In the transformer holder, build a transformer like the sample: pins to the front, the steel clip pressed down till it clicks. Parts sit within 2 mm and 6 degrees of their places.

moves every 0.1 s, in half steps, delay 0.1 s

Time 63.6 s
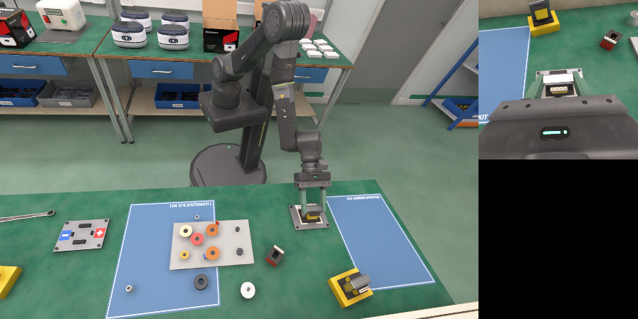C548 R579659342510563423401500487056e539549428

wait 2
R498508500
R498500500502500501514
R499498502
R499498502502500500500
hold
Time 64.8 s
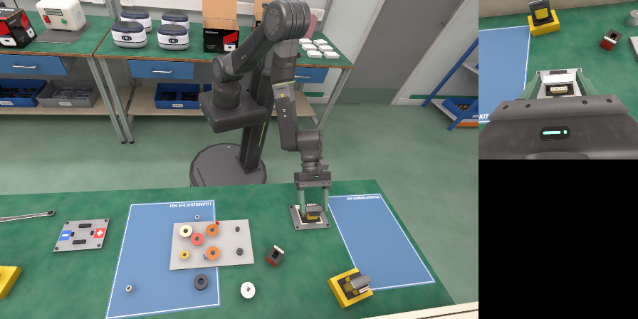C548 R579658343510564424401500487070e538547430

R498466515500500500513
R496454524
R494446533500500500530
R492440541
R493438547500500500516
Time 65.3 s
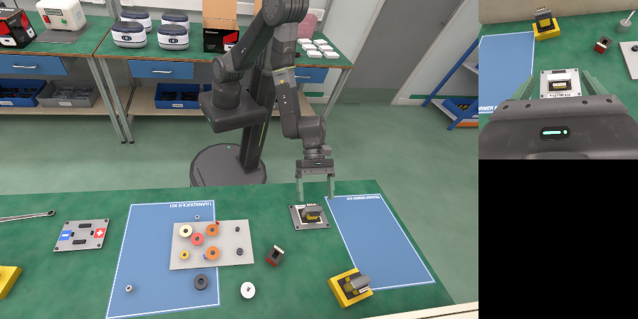C548 R578645350510565424401500486100e536538440

R493444547
R492454543
R494466533
R495478520
R496490509
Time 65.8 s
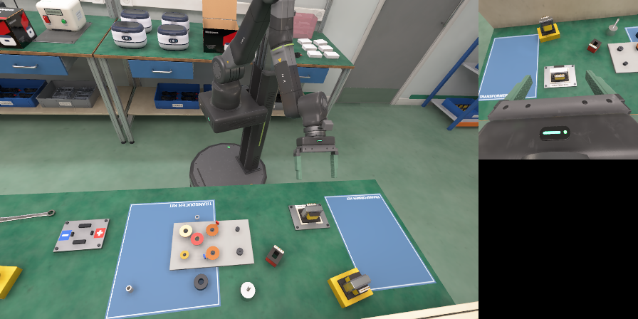C548 R577634359510565424401500486109e533529451

hold
hold
hold
hold
hold
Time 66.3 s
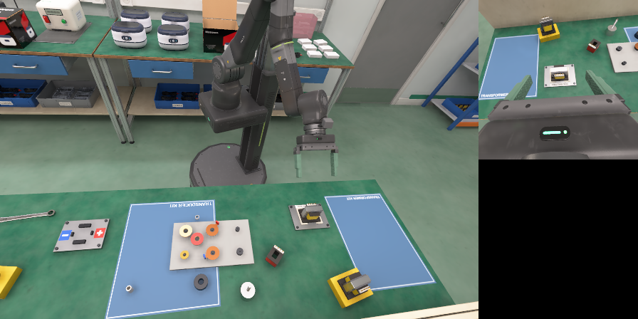C548 R577634360510565424401500487109e532529452

hold
hold
hold
hold
hold
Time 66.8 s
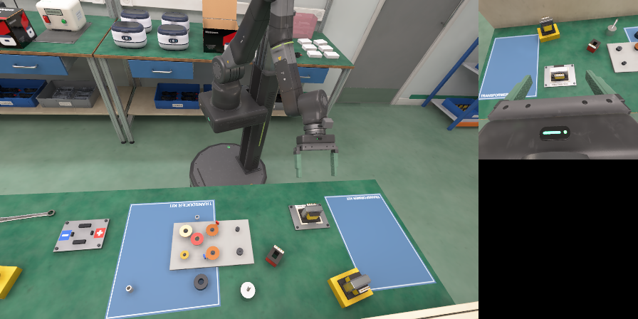C548 R577634360510565424401500487109e532529452

done
